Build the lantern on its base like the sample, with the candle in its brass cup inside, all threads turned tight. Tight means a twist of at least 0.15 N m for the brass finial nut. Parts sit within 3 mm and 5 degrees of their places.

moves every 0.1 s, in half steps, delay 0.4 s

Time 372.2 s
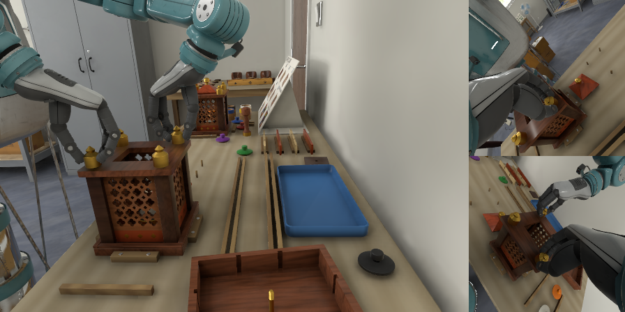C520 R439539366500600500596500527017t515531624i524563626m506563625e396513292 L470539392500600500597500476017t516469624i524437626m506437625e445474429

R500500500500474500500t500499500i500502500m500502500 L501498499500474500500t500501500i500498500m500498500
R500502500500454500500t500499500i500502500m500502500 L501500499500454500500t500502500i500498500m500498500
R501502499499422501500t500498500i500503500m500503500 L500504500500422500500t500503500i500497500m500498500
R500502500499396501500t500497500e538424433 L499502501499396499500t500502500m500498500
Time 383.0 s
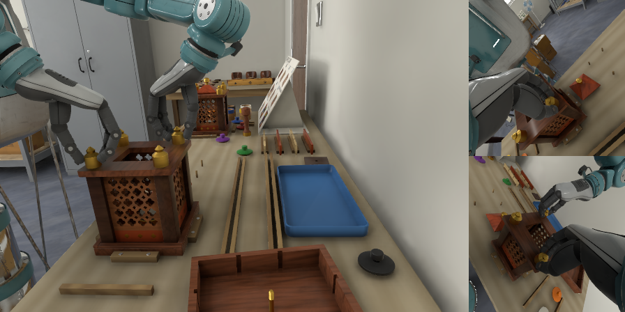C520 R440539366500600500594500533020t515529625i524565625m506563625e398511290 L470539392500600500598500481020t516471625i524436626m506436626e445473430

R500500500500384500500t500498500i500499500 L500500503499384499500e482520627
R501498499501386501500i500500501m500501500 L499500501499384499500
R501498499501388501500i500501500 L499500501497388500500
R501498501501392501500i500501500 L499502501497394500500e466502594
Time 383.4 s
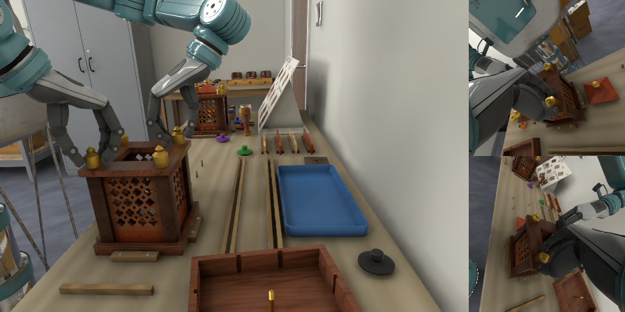C520 R440539366500600499560500580024t515528624i524567625m506566625e402502279 L470539392500600501593499538025t516473624i524433625m506433625e446476442

R501500501500398503500 L499502501500398500500i499500500
R501500501499402501500 L497502500500402500500e471498559
R500500500500404500500m501500500 L496500499497406500500e463532539
R500500500500402500500 L494500497497406500500e450572518
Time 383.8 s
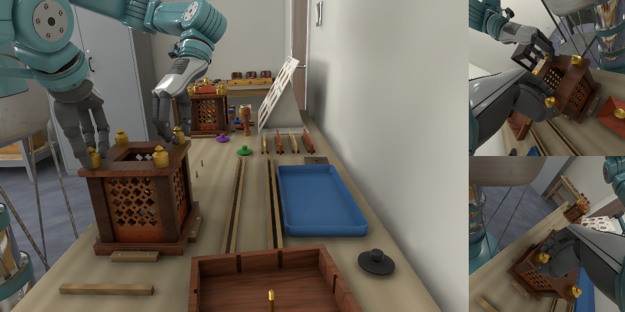C520 R440539366501600500485500599026t515526624i524567625m506567625e413489278 L470539392501600501537499593026t515474624i524432625m506433625e441479467

R500500500500396500500 L499502499500396500500e445596492
R501500501500392500500 L503500500500390497500
R501500501500404500500 L504500501500398497500
R500500500499426499500 L503498500500422497500
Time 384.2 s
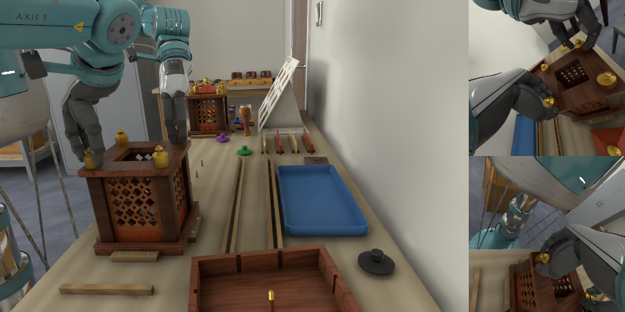C520 R440539366500600500424500565026t515526624i524567625m506567625e424486290 L469539392500600501469499595026t515474624i523432625m506433625e434481479

R500500500499460499500e514484528 L500500500500458500500
R500500500499486499500
L500502500
L500502500501500499500
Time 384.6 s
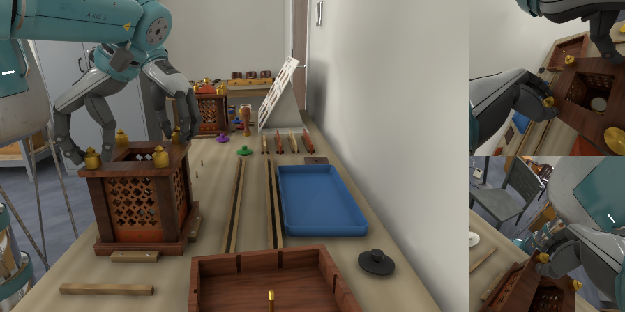C520 R440539366500600500400500501026t515526624i524567625m507567625e432483307 L469539392500600500414500551026t515474624i523432625m506433625e426497475

hold
hold
R500500500500504500500 L500500500501504501500m500501500
R500498500500510500500t501504500i500496500m500496500 L500498500501510501500t500496500i500504500m500505500
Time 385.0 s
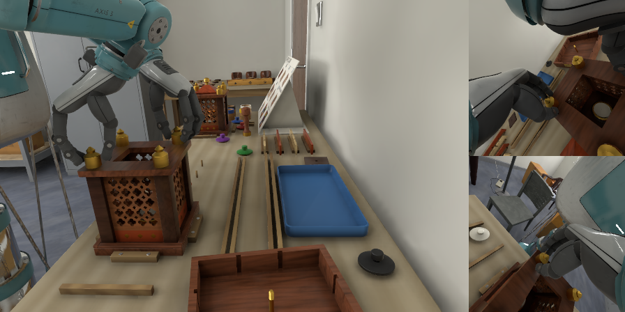C520 R440539366500600500401500489026t515526624i524567625m507567625e434481311 L469539392500600500409500541026t515474624i523432625m506433625e425500472

R500500500501522501500 L501500501500520500500
R500502500501536501500i500496500m500496500 L500502500500536500500t500496500m500505500
R500502500500566500500t500503500i500495500m500501500 L500502500500566503500t499501500i500504500m500500499
R500500500499594499500i499499499m500498499 L500502500500594503500t500497499i500501500m500503499
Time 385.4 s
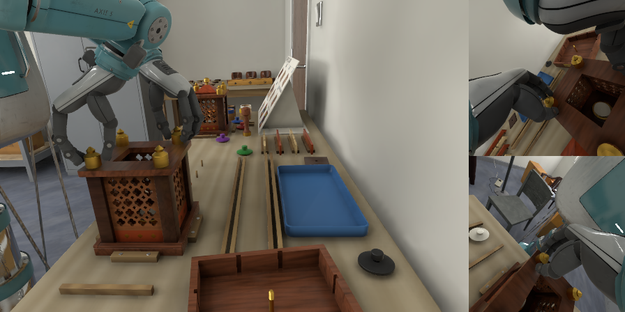C520 R440539366500600500400500491026t515526624i524567625m507567625e434481311 L469539392500600500410500543026t515474624i523432625m506433625e425500472

R500500497500602500500t501510497i499496498m499495498 L500500500499602501500t500489497i499504499m500506497e538424527
R501500499503598500500t502516494i498493497m499490496 L500498500497598500500t501482494i499508497m500510496e551410509
R500500500501594499500t502517495i498491498 L503496503499594501500t501482494e550424488
R500500500500594500500t502514496m500492497e454502430 L504496501499594501500i499508497m500510496
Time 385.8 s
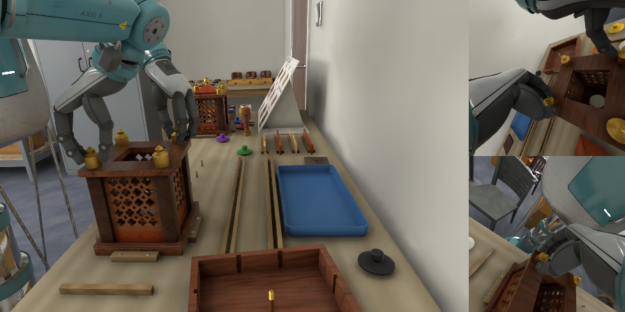C520 R440539366500600500404500527020t515529624i524563626m507565625e432483305 L469539392500600501430499572021t515472624i524436625m506436626e426496476

R500498500501594501500t502514496 L503496500499594501500m499511496
R500500500501600501500t502516495i499491497m500491497 L501494499499600501500
R500500500500606500500e438530457 L501494499499608501500t499484495
R500500500500612500500e424566482 L500494497500614500500
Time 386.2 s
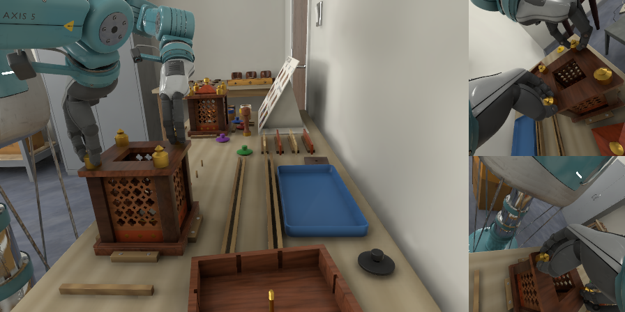C520 R440539366501600500444501583017t515532623i524563625m506564625e423486288 L469540392500600501493499600017t517469623i524437625m507437625e435480478

R500500500500616500500 L500494497500618500500
R500500500500618500500 L500494497500620500500
R501500501501618499500 L500494497501618501500
R503500500501606499500 L500494497501606501500
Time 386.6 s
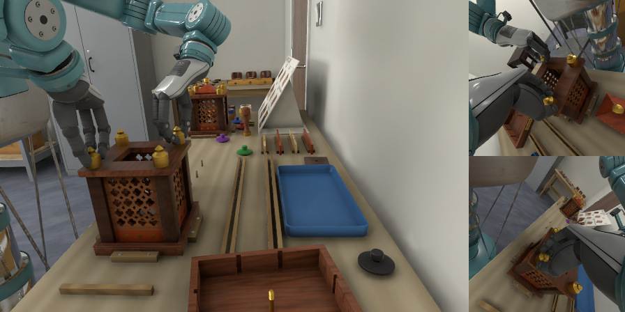C520 R440539366500600499512501599017t515531624i524563625m506564625e412489277 L470540392500600500561500579017t517468623i524437625m506437625e441479465

R501498499500588500500 L500494497503588500500e498478418
R501498499499556499500 L499494499503556500500
R501500501499524499500 L499494499503524500500
hold
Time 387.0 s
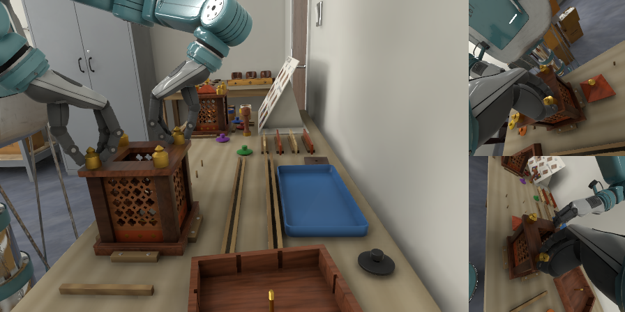C520 R439539366500600500581500558017t515531624i524563625m507563625e400504281 L470540392500600500600500509017t517468624i524437625m506437626e446476440

Lt498484495i499508498
hold
Rt501510497i499495499m500495498 Lt499490497i499504499m500507497
R503498500500494500500t500502500i500499500m500499500 L499494499500496500500t500498500i500501500m500501500
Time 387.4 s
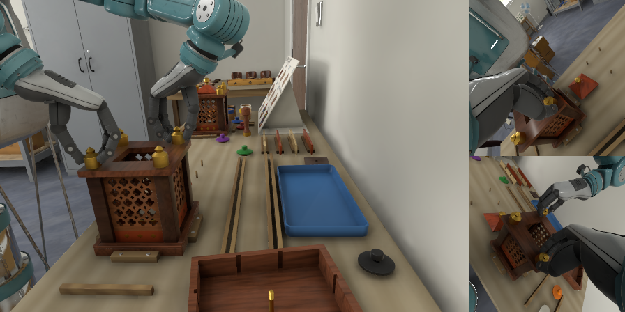C520 R439539366500600501596500528017t515531624i524562625m507563625e397513291 L470540392500600500597500476017t517469624i524437625m506437626e445473429

R503498500500486500500t500499500i500501500m500501500 L500494500500488500500t500501500i500499500m500499500
R500500500500474500500t500499500i500502500m500502500 L500498500500474500500t500501500i500498500m500498500
R500502500499454501500t500499500i500503500m500503500 L500502500500454500500t500501499i500498499m500498499
R500502500499420501500 L500504500500422500500t500502500i500498500m500498500
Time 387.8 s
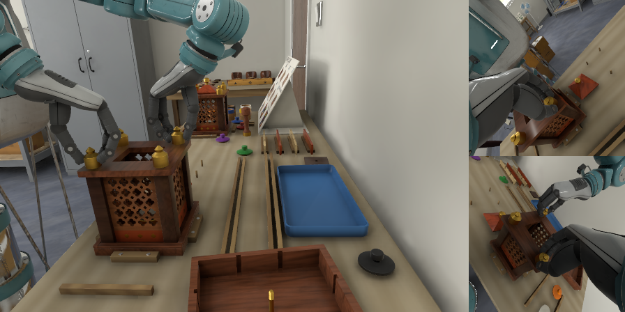C520 R439539366500600500596500528017t515530624i524562625m507563625e397513291 L470539392500600501597500476017t516469624i524437625m506437626e445473429

R501502499500394500500t500499500m500502500 L501502501500396500500e497520603
R501500499500384500500 L500502503500384500500t501501500m500499500
R500500500501384501500 L500500503499382499500t500501500m500498500e480516628
R500500500501382501500t500499500i500501500 L497502503497382500500
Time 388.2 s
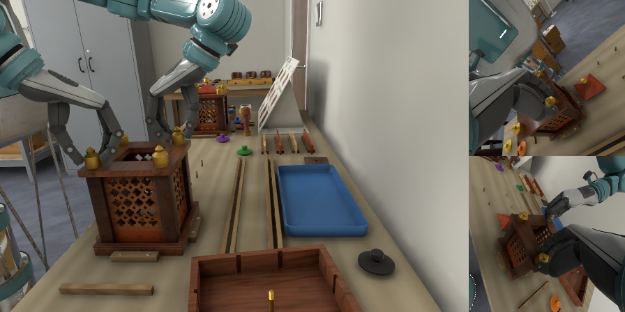C520 R440539366500600500586500552022t516528624i524565625m507566625e398509287 L470539392501600501600499501022t516471624i524435625m506435625e446474433

R501498499501386501500m500501500e559466526 L497502503497384500500t499501500i500499500
R501498501501392501500i499501500 L499502501497392500500
R500498503501398501500i499501500 L499500501500400500500
R500500500501402501500t500499500 L497500500500404500500m501500499
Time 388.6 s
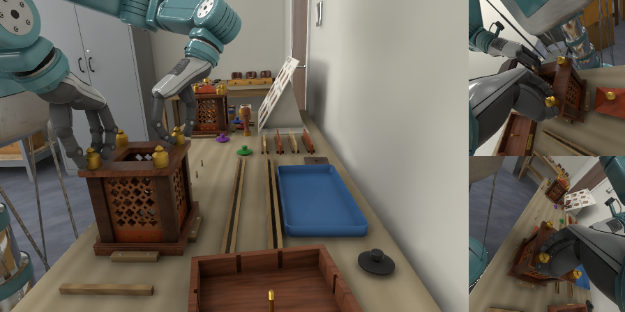C520 R440539366500600499521501598024t516527624i525566625m507567625e407495277 L470539392501600501568498574025t517473624i524433625m506433626e444478456

R500500500500404500500 L496502499497406500500e463534536
R501500501500402500500 L494502497497402500500e449580514
R501500501499394499500 L499502499500392500500e444600488
R500500500499394499500 L503500500500392497500
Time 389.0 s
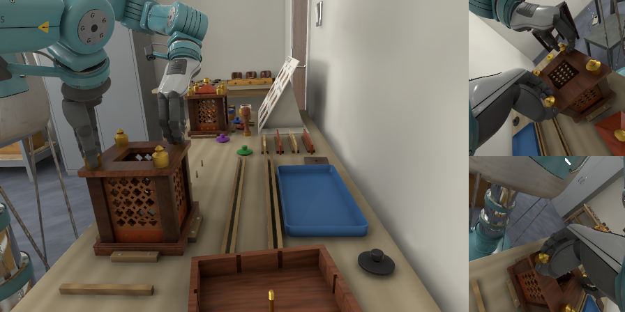C520 R440539366500600500448500585026t516527624i524567625m507568625e418489284 L470539393500600502499498600026t516473624i524433625m506432626e437479475

R500498500499406499500e536470574 L504498501500404497500
R500500500500432500500e529466550 L503498500500428497500
R501500501500466500500 L501500499500462500500
hold
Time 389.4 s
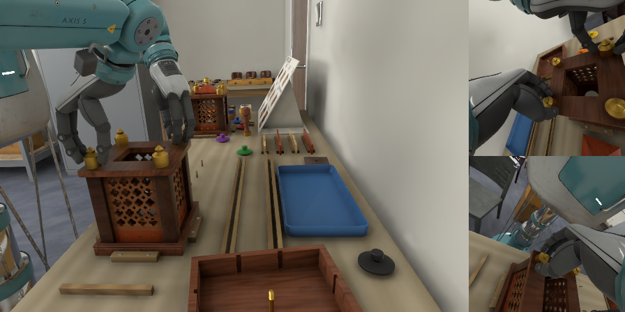C520 R440539366500600500404500529027t515526624i524568625m507568625e429487300 L469539392499600501433499574026t516474624i524433625m507432625e428491479

R500500500
hold
Rt500502500i500498500m500498500 Lt499499500i500501500m500501500
R500500500500504500500t500505500i500496500m500495500 L500500500501504499500t499496500i500504500m500504500
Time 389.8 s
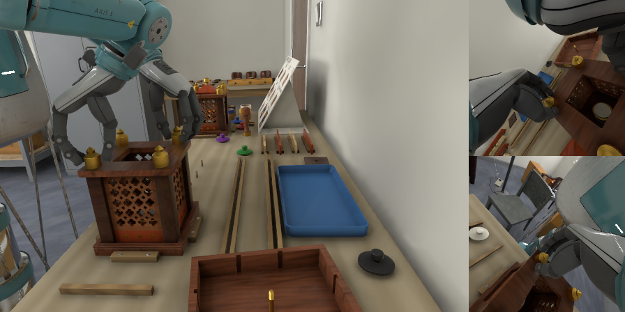C520 R440539366500600500401500489027t515526624i524568625m507568625e434481310 L469539392500600499409500540026t516474624i524433625m507432625e425500472

R500498500500508500500i500496500 L500498500501510499500
R500500500500520500500t500504500i500495500m500495500 L499500501500520500500i500504500m500504500
R500502500500534500500t500501500i500499500m500499500 L501502501499534501500t500502500i500504500m500504500
R500502500500564500500t501509498i499496499m499496498 L501502501501564501500t500498500i499501500m500501500
R501502499500592500500t502516495i499493498m499493497e471512428 L499502501501592501500t501490498i499504499m500503499
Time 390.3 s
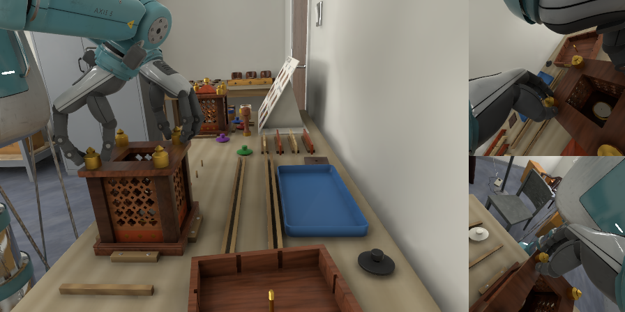C520 R440539366500600500400500491022t516529624i524565625m507565625e434481310 L469539392501600500409501542023t515472624i524435625m507434625e425500472

R500500497500602500500t502519493i499491497m499492496 L497502500500602503500t502483495i498507497m499506497e535428527
R500500497500598500500t503519494i499489497m500491497 L500498500499600501500t501482494i498510497m499509496e549412510
R499500499501594501500t503518494 L501498501499594501500t501482494i499511497m499510496e551424489
R499500499503594500500m500491497 L503498500499592501500
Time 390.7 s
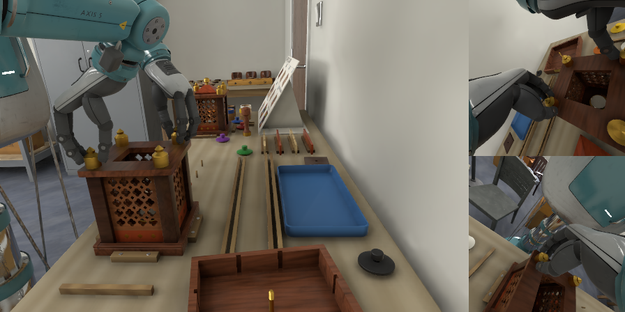C520 R440539366500600500403500525018t515530624i524564626m506564625e432483305 L470539392500600501429499571020t515472624i524436626m507436625e426496476

R499500499500592500500 L501496499499592501500t501483495
R500500500500574500500 L501496499499578501500m500509497
R499500501500554500500 L501496499499556501500
R499500501501542499500 L499496499500542500500
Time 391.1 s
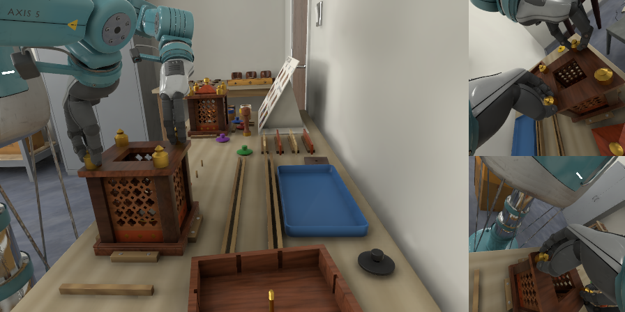C520 R440539366500600500442500582016t514532624i525563625m506563625e424485289 L469540392500600501491499600017t516469624i524437625m506437625e435481479

R499500501501538499500 L499496499500538500500
R499500501501536501500e473520490 L499496499500538500500e515492463
R500500500501538501500e468532495 L501496499500540500500
R499500501500556500500e456546498 L501498499500558500500t499482494
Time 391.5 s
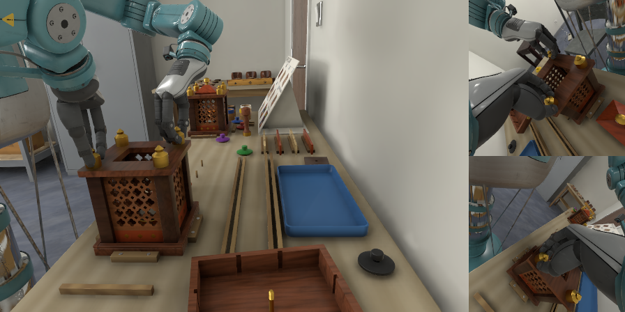C520 R440539366500600500488500599016t514531624i525563626m506563625e416486279 L470539392500600500539500592017t516469624i525437626m506437625e440480469

R497502500497584500500 L499498499500584500500
R497500500500604500500t504519494 L500496497500604500500
R499500501500614500500 L500496497503614500500
R500500500500610500500 L499496499503610500500
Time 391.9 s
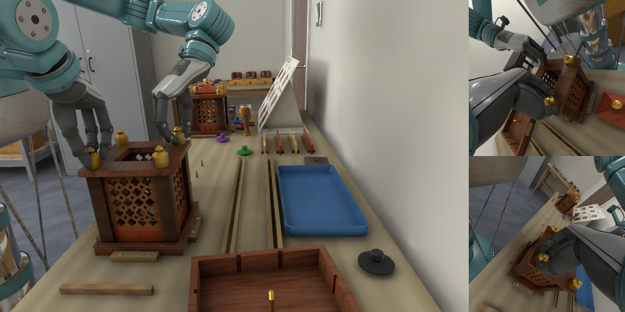C520 R440539366500600500516500599016t515531624i525563626m506562625e410490276 L470540392500600500564500577017t516469624i525438626m506437625e442479462

R500500500501596499500 L499496499501594501500
R500500503499566499500 L500496500501566501500e496482445
R500500503499532499500 L499496499501532499500
L499496499501510499500
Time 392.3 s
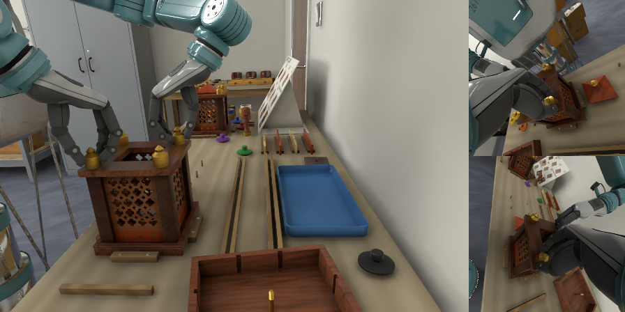C520 R440539366499600500578500563016t515531624i525563626m506562625e401502280 L470540392501600500599499514017t516469624i525438626m506437625e446476441

Rt505518494i497490496m500493497
Lt498483494
Rt503514496i498493498m500495498 Lt499487496i498507497m500506497
R500498500499496501500t500505499i500497500m500498500 L500496500500496500500t500496499i499502499m500502499
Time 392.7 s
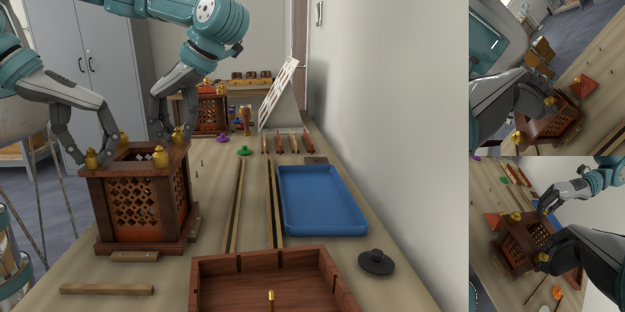C520 R440539366500600501596500528016t515531624i525563625m506562625e398512290 L470540392500600500597500476017t516469624i525438626m506437625e445473429

R500498500499490501500t499500500i501500500m500501500 L500494500500490500500t500501500i500499500m500499500
R501500501500478500500t499499500i501501500m500501500 L500496500500478500500t500501500i500499500m500499500
R500502500500462500500t499498500i500502500m500502500 L500500500500464500500t500502500i500498500m500498500
R500502500500430500500t499498500m500503500 L499504501500432500500t500502500i500498500m500498500
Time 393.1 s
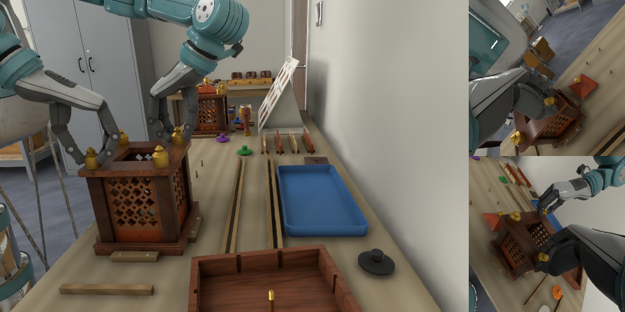C520 R440539366500600500596500528017t516531624i524563625m506562625e397512291 L470540392500600500597500476017t516469624i525438625m506437625e445473429

R500502500499400501500t499497500i500503500m500504500 L499504501500402500500t501503500i500497500m500497500
R500502500499386501500 L500502503500386500500t501503500e494520620
R500500500501384501500i500502500 L500500503500382500500t500502500
R501498499503384500500 L500500503499384499500i500499500
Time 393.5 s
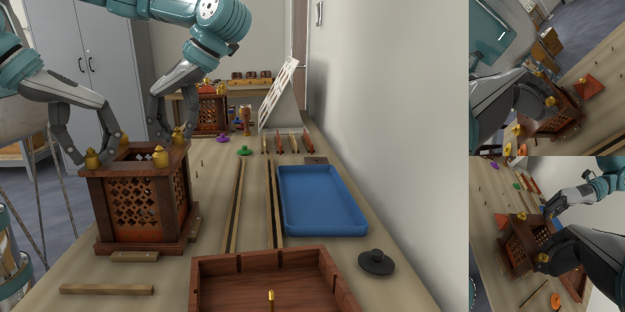C520 R440539366500600500588500547021t515528625i525565626m506564625e398509287 L470539392500600500600500496022t515472624i525435625m506435625e446474432

R503498497503388500500 L499500501499386499500t499500500i499499500e466510614
R503498500501392501500i499500500 L499500501497392500500m501500500
R501500501500398503500 L499502501497398500500i499500500
R500500503500402500500 L499504501500402500500
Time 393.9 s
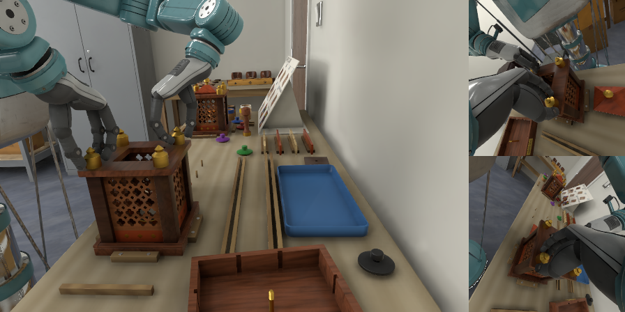C520 R439539366500600499528501596027t515526625i525568626m506567625e406495277 L470539392501600501572499569027t516474624i525433625m506432625e445478454

R499500501500404500500 L497502500500406500500e467522543
R500500500500404500500 L494500497497406500500e453562523
R500500500500396500500 L497500497499398499500e442596498
R501498501499390499500 L503500500499390499500
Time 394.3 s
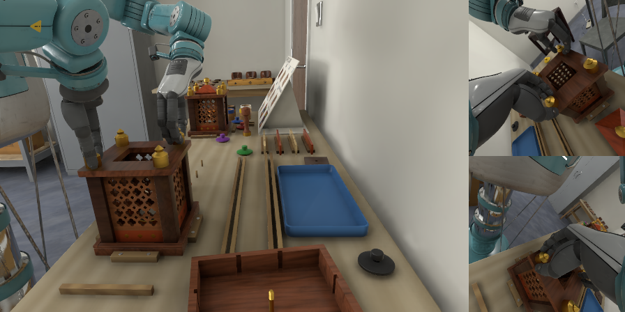C520 R440539366500600500454500589027t515525625i524568626m506567625e418488283 L470539392501600502505498600027t515475624i524432625m506432625e438479474

R501500501499400499500 L504500501499396499500
R500500500500420500500e526480561 L503498500500416497500
R500500500500452500500 L500500500501450499500
hold
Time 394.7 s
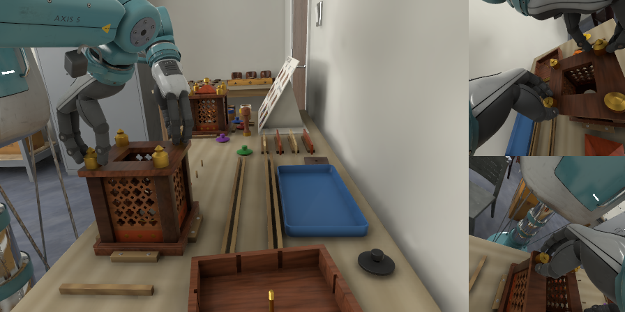C520 R440539366500600501407500536027t515525625i524568626m506567625e428486298 L469539392500600501440499580027t515475624i524432625m507432625e429490479

hold
hold
R500500500500504500500t500506500i500493500m500495500 L500500500500504500500t500495500i500505500m500505500
R500498500500510500500 L500498500500510500500
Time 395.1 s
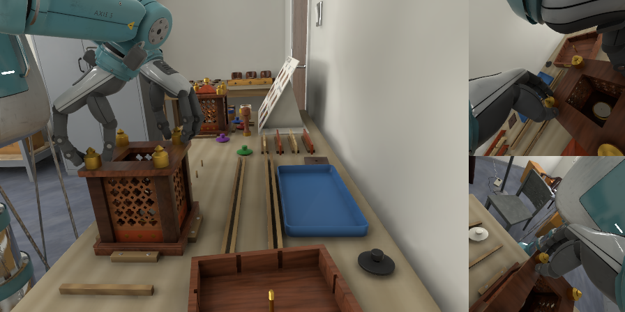C520 R440539366500600500401500489027t515525625i524568626m506567625e434482310 L469539392500600500409500541027t515475624i524432625m507432625e425500472

R500500500500522500500t500506500i500493500m500495500 L500500500500522500500t500495500i500505500m500506500
R500502500500538500500t500501499i500497499m500499499 L500502500501536501500t500500499m500501500
R500502500500566500500t501508498i499494498m500496498 L500502500501566501500t500493498i499504499m500504498
R501502499500594500500t502515495i498492497m500493497e471512425 L500502500501594501500t501486496i499507498m499507497
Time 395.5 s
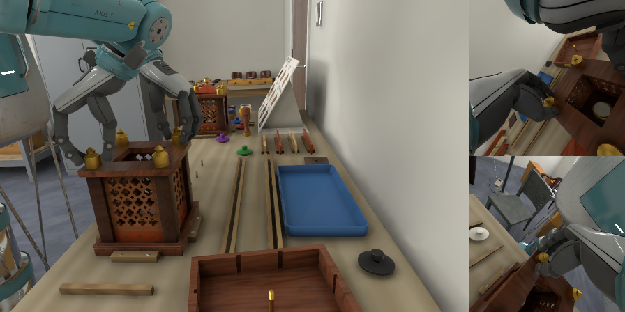C520 R440539366500600500400500491023t515528625i524565626m506566625e434482311 L469539392500600500409500543023t515473624i524434626m507434626e425500472

R501500499500602500500t503519494i498490497m499491497 L500500500499604501500t501481494i498509496m499510495e538426527
R501500499500598500500 L500500500499598501500i499509497e549412510
R500500500501594499500t503518494i498489496m499491496 L501498501499594501500i499509497m500510496e548426486
R500500500501594499500 L504498501499592501500
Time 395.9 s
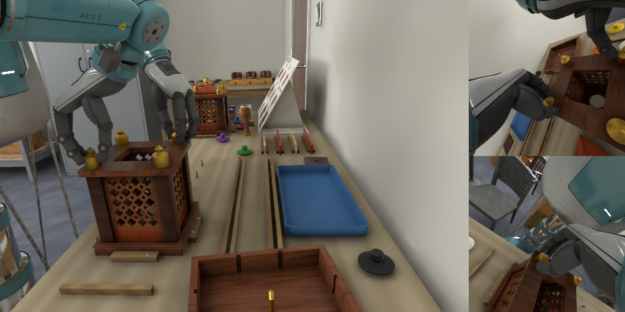C520 R440539366500600500404500526018t514530624i524563626m506564625e432484305 L469539392500600501430499572019t516470624i524437626m507436626e426496476

R501500499500594500500 L503496500499594501500
R501500499500600500500 L501496499499602501500
R500500500500606500500e437532455 L501498499499608501500
R500500500503612500500e422566481 L501496499499614501500
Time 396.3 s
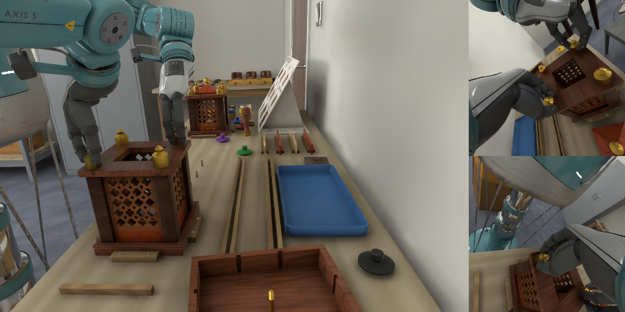C520 R440539366501600500444501583016t515531624i524562626m506563625e423486288 L469540392500600501493499600017t516469624i524437625m506437625e435480478

R500500500501616499500 L500496497500618500500
R501500499500618500500e437576528 L500496497501618501500
R503500500500618500500 L500496497501616501500
R504500499501592499500t506516495i498491497m500492497 L499496499501590501500
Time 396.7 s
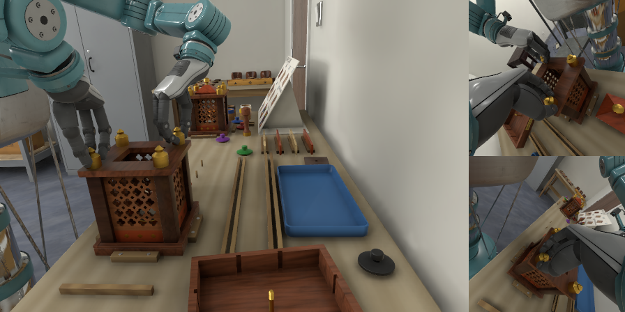C520 R439539366500600499512501599016t514531624i524562625m505563625e412489277 L470540392501600500561500579017t516469624i524437625m506437625e441480464

R500500500500490500500t508517495i498490497 L500500500500490500500t497483495i498510497
hold
Rt508517495
hold
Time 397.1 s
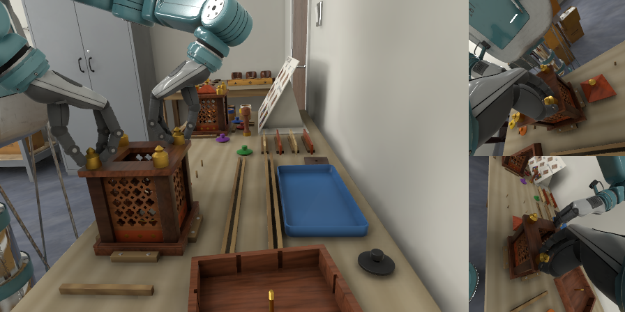C520 R439539366499600500581500559016t510532623i525561625m505563625e399505282 L470540392500600499599500510017t519469624i524437625m506437625e446476440

hold
L500498500500498500500t500486495i498508497m500510496
L500498500500492500500t500494498i499504499m500504498
L499498499501480501500t500501500i500499500m500499500e501498518
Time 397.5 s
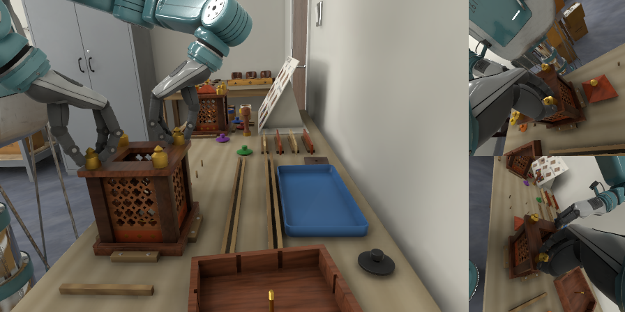C520 R439539366499600500572501569016t514531624i525562625m506562624e399504281 L470540392501600499597500523017t515468624i524437625m506436626e445477441

L499498499503464503500t500501500
L500498500501436501500t500501500i500498500m500499500
L499500501500408500500t500502500i500498500m500498500
L497500503501394499500t501503500i500497500m500497500e473516613
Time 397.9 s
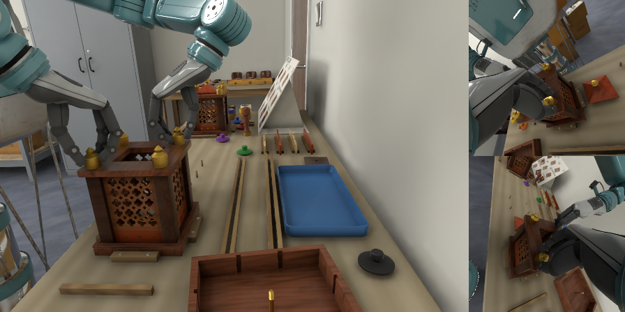C520 R439539366499600500572501569016t514531624i525562625m506562624e399504281 L470540392501600499596500527018t515469624i524437625m506435626e445477442

L497500503500392500500
L499502501500394500500t500501500
Rt506518494i497489496 L499502501500396500500t500501500
L496502499499400501500i499500500e467508560
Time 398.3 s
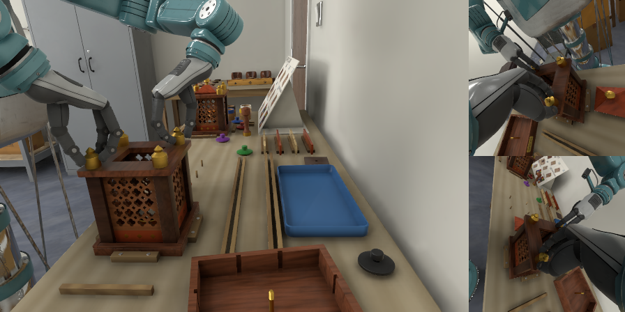C520 R439539366499600500572501569016t514531624i525562625m506562624e399504281 L470539392500600501570499571023t515471624i525434626m506433626e444479455

L496500499497404500500m500501500e457540539
L497500497497410500500e453562518
L500500500500420500500
L501500501500446500500
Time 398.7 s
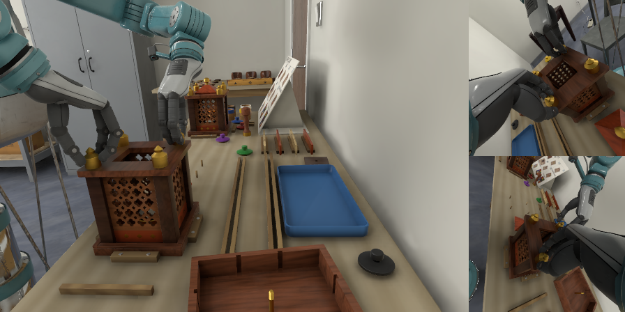C520 R439539366499600500572501569016t514531624i525562625m506562624e399504281 L470539393500600502503498600026t515473624i525432626m506431626e437480474

L503500500499476499500
L501500501500494500500
Rt507519494i497488496
L500500500
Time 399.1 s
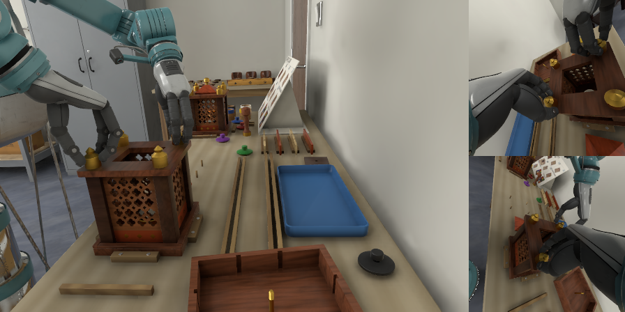C520 R439539366499600500572501569016t514531624i524562625m505562624e399504281 L469539392499600500446500584026t515473624i524432626m506432626e429489479

Lt500497501i500504500m500505500
L500500500501504499500i500506500m500506500
L500498500501512499500t500496500m500506499
L500500500500524500500t500494499i500501499m500501499
L499502501499534501500t500493498i499504499m500504498
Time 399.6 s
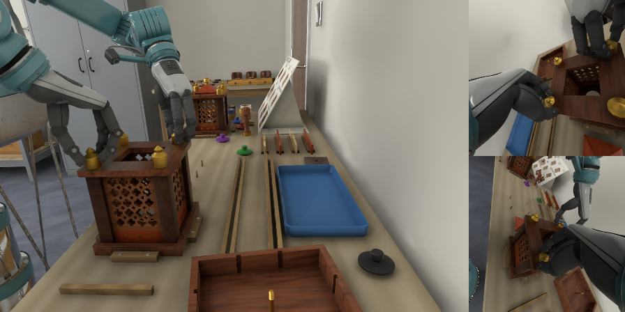C520 R439539366499600500572501569016t514531624i524562625m505562624e399504281 L470539392499600500441500581026t515473624i524432626m506432626e428491479

L499502501500534500500t501487496i499507498m500507497e514478503
L500500500500532500500t501482494i498510497m500510496e518472502
R500500500 L500500500500498500500t500488496i499508497m500507497e500502500
Li499508498
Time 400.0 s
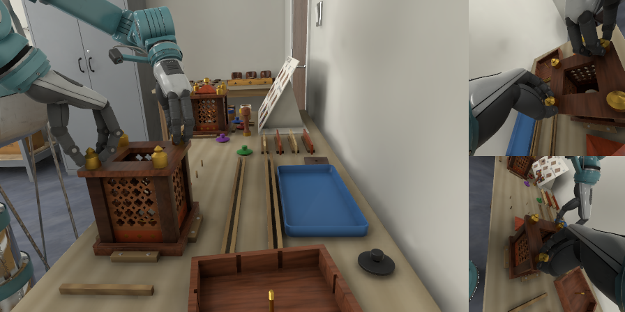C520 R439539366499600500572501569016t514531624i524562625m505562624e399504281 L470539392500600500451500587020t516470625i524435626m506436626e429489479

Lt498488496
Li499507498m500506498
hold
Rt506517494i498489496m501495498 Lt499489497i499506498m500505498
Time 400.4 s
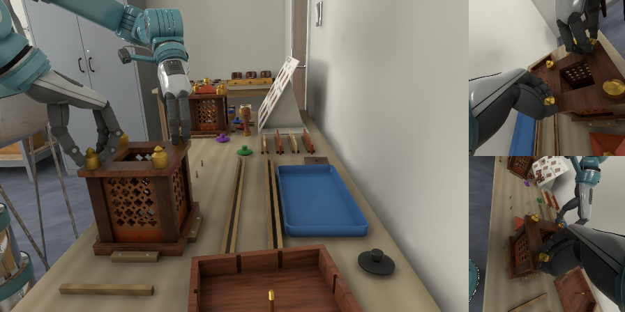C520 R439539366499600500572501569016t514531624i524562625m505562624e400504281 L470539392500600500460500592017t517469624i524436625m506438625e431486479

R500500500500498500500t503508498i499495499m500498499 L499498501500498500500t500495499i499503499m500503499
R500498500500494500500t500499500i500501500m499500500 L500498500500494500500t500501500i500500501m500500499
R500498500500482500500t500499500m499501500 L499498501500484500500i500499500m500499500
R503500500500470497500t500498500i500502500m500502500 L497500503500470500500t500502500i500498500m500498500
R503502500500454497500t500498500i500502500m501502500 L497502503500454500500t500502500m500498500
R501502499500440500500t500497500i500503500m500503500 L500502500500440500500i500498500m500498500
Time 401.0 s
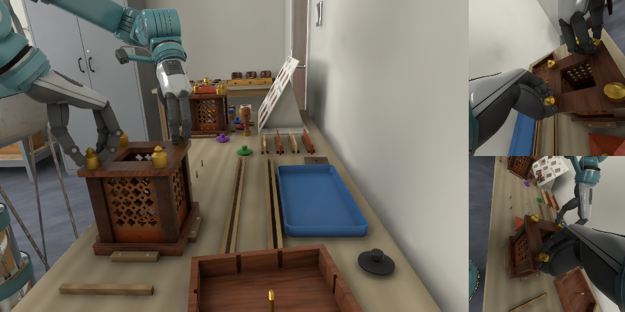C520 R439539366499600500572501570017t514531624i524562625m506562625e400504281 L470539392500600500458500591018t516470624i524436625m506437625e430488480

R501500499500452500500m500502500 L500500500500450500500i500498500
R501498499500476500500i500502500
Rt501499500m501501500 L500498500500494500500
Lt500501500m500499500
